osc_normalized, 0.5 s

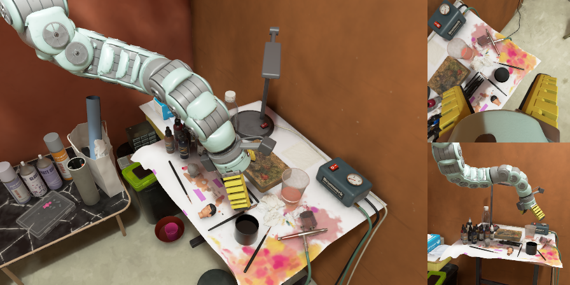R 621 168 889, 37 26 -89, 57 -82 0, 87. Camera 859 -178 1406, -50 52 -69, 71 70 0

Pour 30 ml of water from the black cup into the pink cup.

[-0.001, 0.000, -0.243, 0.000, 0.000, 0.000, -1.00]
